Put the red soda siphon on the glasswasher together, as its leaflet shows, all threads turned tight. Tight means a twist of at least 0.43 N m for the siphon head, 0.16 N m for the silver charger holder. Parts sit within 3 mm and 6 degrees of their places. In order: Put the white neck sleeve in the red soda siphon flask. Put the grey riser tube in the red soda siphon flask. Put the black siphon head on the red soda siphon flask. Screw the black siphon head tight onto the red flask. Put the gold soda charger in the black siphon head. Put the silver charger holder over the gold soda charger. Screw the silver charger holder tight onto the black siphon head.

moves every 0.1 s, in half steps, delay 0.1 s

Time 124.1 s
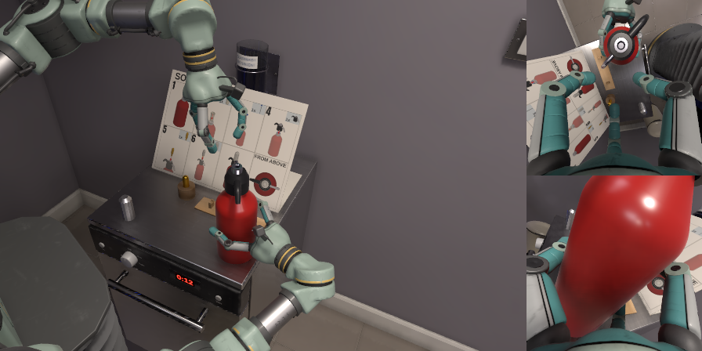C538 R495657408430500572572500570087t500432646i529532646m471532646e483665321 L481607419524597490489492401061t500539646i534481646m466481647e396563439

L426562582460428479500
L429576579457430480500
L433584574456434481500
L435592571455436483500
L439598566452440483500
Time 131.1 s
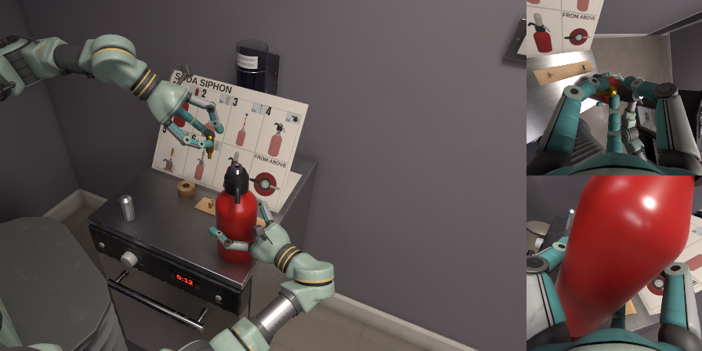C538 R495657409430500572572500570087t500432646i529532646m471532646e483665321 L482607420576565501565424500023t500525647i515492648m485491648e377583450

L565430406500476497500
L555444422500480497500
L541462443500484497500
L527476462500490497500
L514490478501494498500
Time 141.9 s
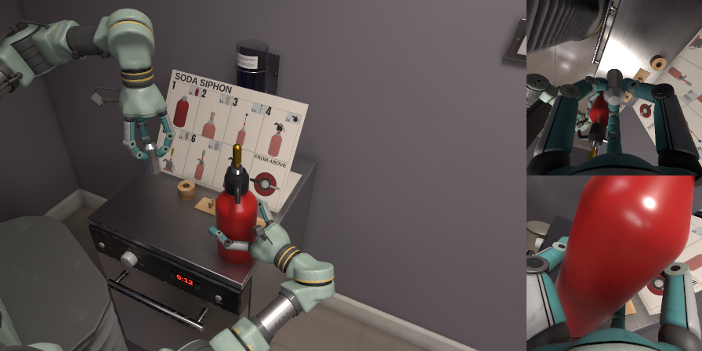C538 R495657409430500572572500570087t500432646i528532646m471532646e483665321 L449616417504599490448511585023t500520646i517491646m483490646e384576447

L605402465502436507500
L611406464504438508500i468517477m529519478
L615414462507436508500
L619420460508436506500
L613432461509438505500
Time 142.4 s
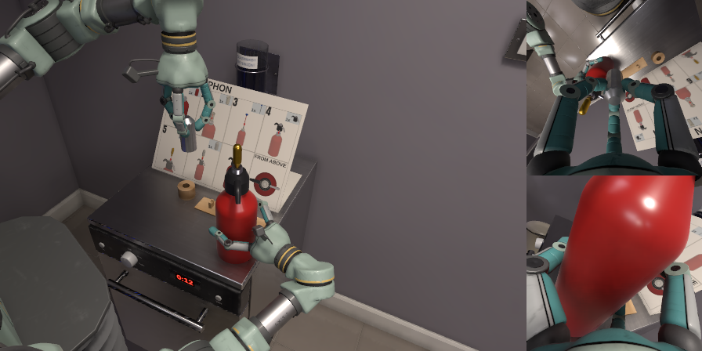C538 R495657409430500572572500570087t500432646i528532646m471532646e483665321 L475594410502600493412505548023t500520646i516490646m483490646e411557426

L604446464509444505500
L582464472510452503500
L556478480507464500500
L530490488506476499500
L514498495t500480490i475514484m524515484
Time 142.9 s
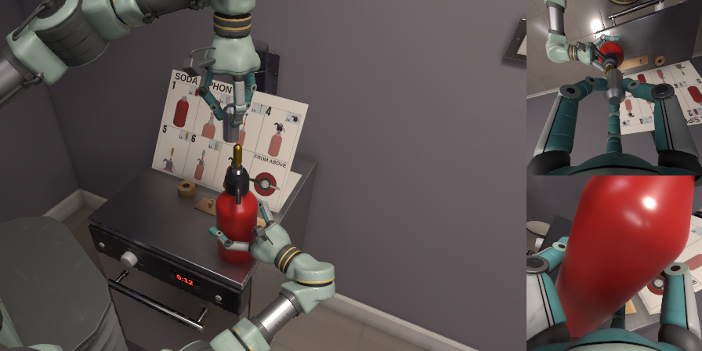C538 R496657408430500572572500570087t500432646i528532646m471532646e483665321 L494586403500600500401500514023t500520646i516490646m483490646e428551402

Lt500482491i477513486m521514486
hold
hold
hold
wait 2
L490500500
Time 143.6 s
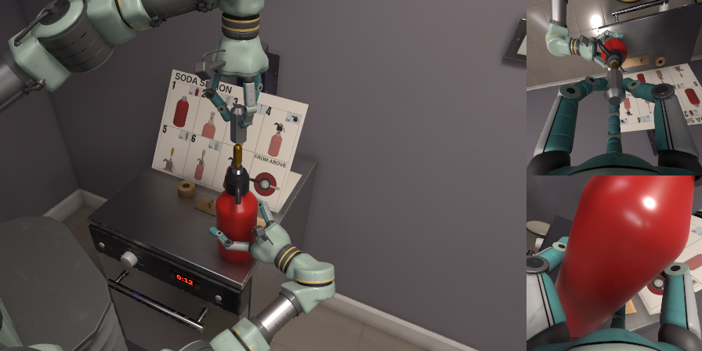C538 R496657408430500572572500570087t500432646i528532646m471532646e483665321 L496586403500600501401500511024t500520646i517490646m482490646e429552401

hold
L490500500
hold
hold
L496500499
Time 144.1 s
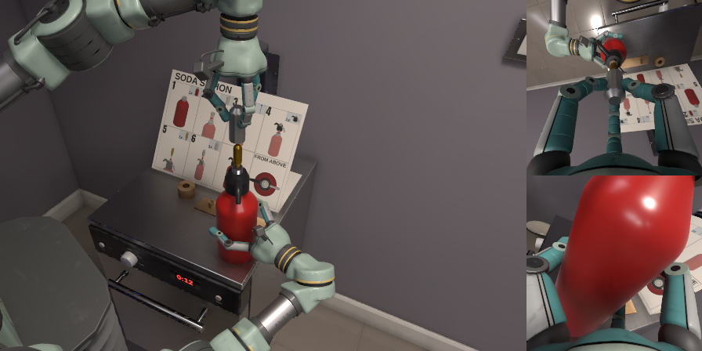C538 R496657408430500572572500570087t500432646i528532646m471532646e483665321 L495586403500600501401500511024t500520646i517490646m482490646e428552402

L496510499
Rt500530501i488477496m512477496 L496520499498500499500
L496534499
L496542499
L496552499
L496558499
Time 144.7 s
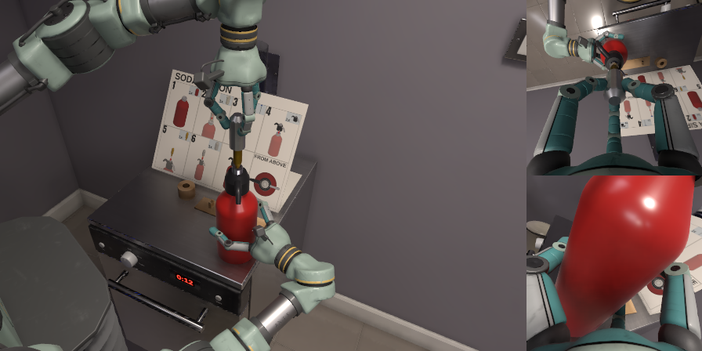C538 R496657408430500572572500570087t500432646i528532646m471532646e483665321 L495591403500600500401500511024t500520646i517490646m482490646e428555406

L496556499
L496548499
L496536499
L496528499
hold
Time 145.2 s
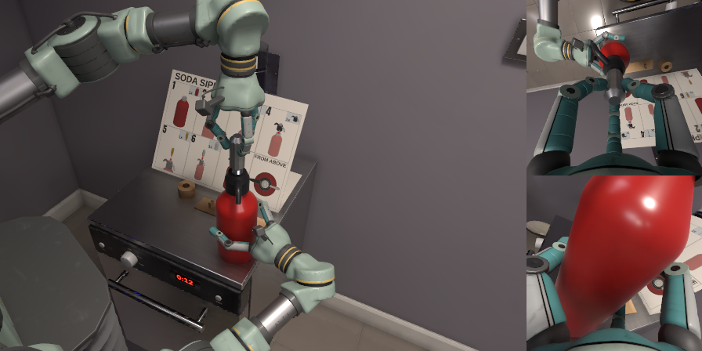C538 R496657408430500572572500570087t500432646i528532646m471532646e483665321 L495603403500600500401500511024t500520646i517490646m482490646e427563413

hold
L496504499499500502500t500480490i475515484m525515484
Lt500477488i472517481m528517481
Lt500475486i469518478m530518478
hold
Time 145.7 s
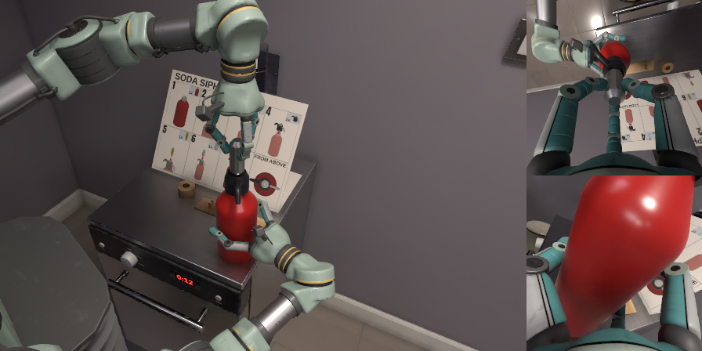C538 R495657408430500572572500570087t500432646i528532646m471532646e483665321 L495604403500600500401500511023t500520646i516490646m483490646e427563413

L494504501500524500500
L494502501500566500500
L496502499500606500500
L496502499500628500500
L496504499500634500500
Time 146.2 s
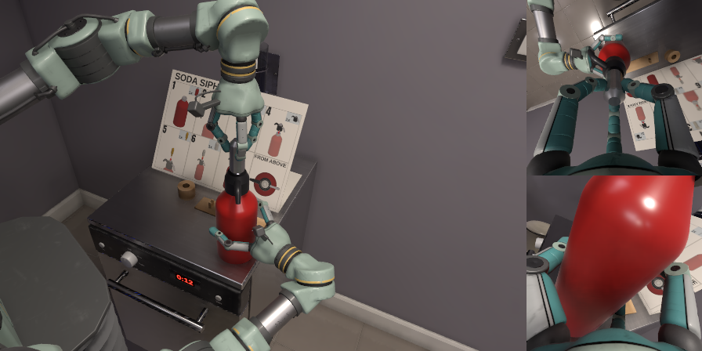C538 R496657408430500572572500570087t500432646i528532646m471532646e483665321 L495604403500600500412500547023t500520645i516490646m483490646e427562413

L496502499500636500500
L494502501500638500500e502498497
L496502499500638500500
L496502499500638500500
L496502499500638500500
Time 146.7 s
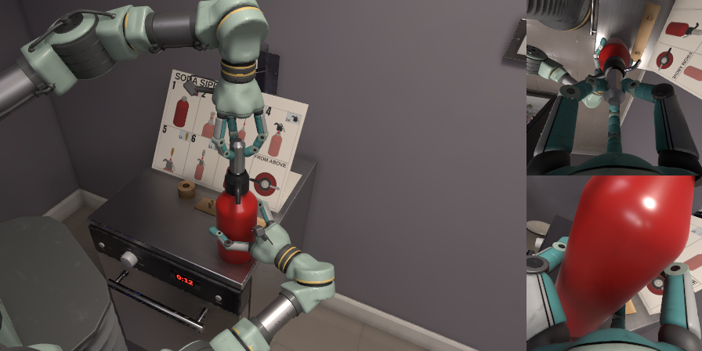C538 R495657408430500572572500570087t500432646i528532646m471532646e483665321 L495604403500600500480500598023t500520645i516490646m482490646e426560413

L496502499500638500500i470519478m531518478
L494502498500638500500
L496502499500638500500
L496502499500640500500
L496502499500640500500
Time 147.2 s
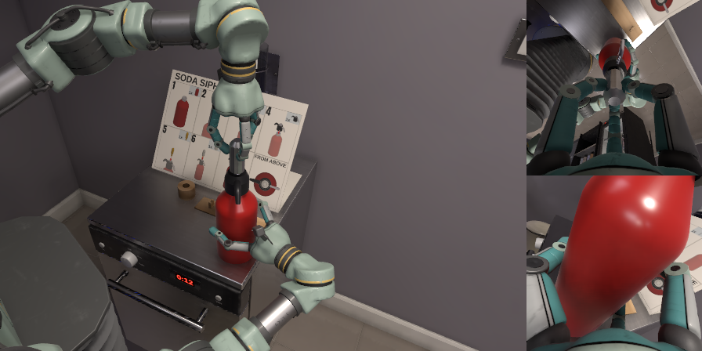C538 R495657408430500572572500570087t500432646i528532646m471532646e483664321 L495604403500600500570500571023t500520645i516490646m483490646e426558412

L496502499500638500500
L496502499500638500500
L496502499500638500500
L496502499500638500500
L496502499500638500500
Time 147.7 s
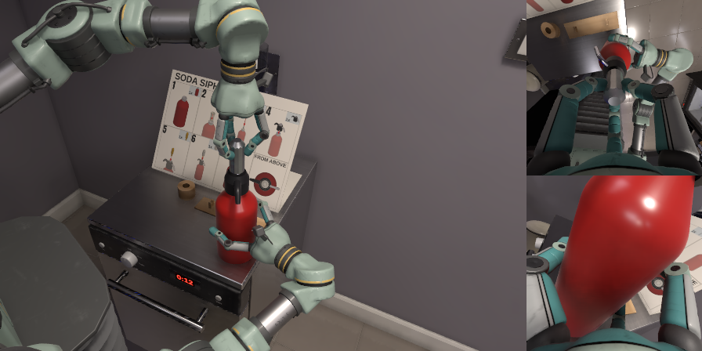C538 R495657408430500572572500570087t500432646i528532646m471532646e483664321 L495604403500600500598500480023t500520645i516490646m483490646e425556411

L496502499500638500500
L496502499500640500500
L496502499500640500500e506508499
L496502499500638500500
L496502499500638500500
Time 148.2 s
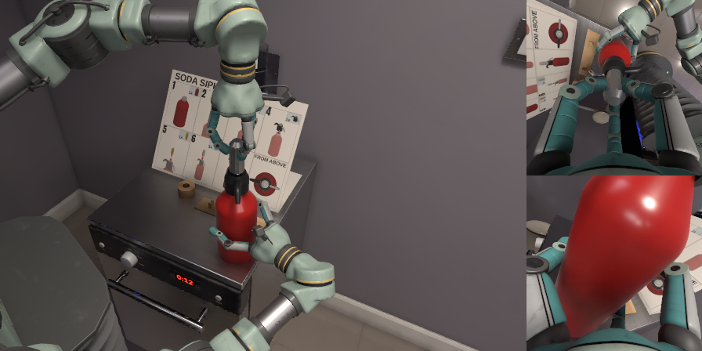C538 R495657408430500572572500570087t500432646i528532646m471532646e483665321 L495604403500600500527500404023t500520645i516490646m483490646e425555411

L496502499500638500500
L496502499500638500500
L497502500499638502500
L497502500499614502500
L496502499500572500500
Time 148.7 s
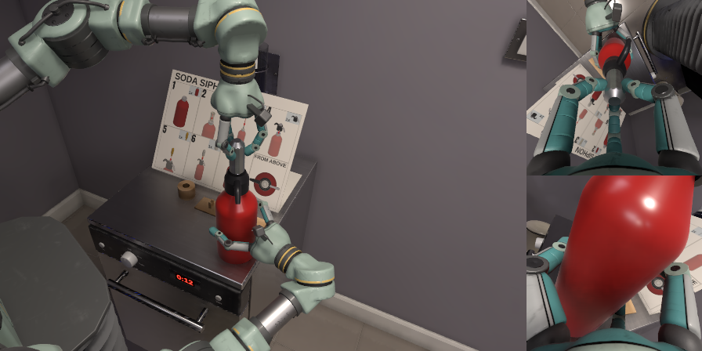C538 R495657408430500572572500570087t500432646i528532646m471532646e483665321 L495604403500600500435500424023t500520645i516490646m483490646e425554410

L496502499500534500500
hold
hold
hold
L494500501502498501500t500481491i476515485m524514485
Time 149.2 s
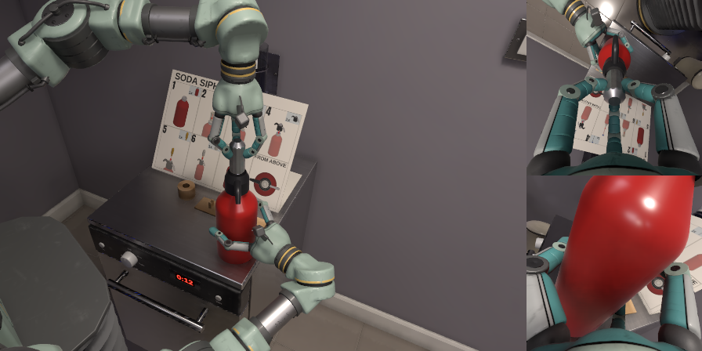C538 R496657408430500572572500570087t500432646i528532646m471532646e483665321 L495604403500600499420500440023t500520645i516490646m483490646e425554410

L494498501500492500500t500493497i491506496m509505496
L494498501500478500500t500501500i501500500m499500500
L496498499500460500500t500502500i501499500m498499500
L496498499500426500500t500503500i502498500m497499500
L496498499500394500500t500503500m497499500
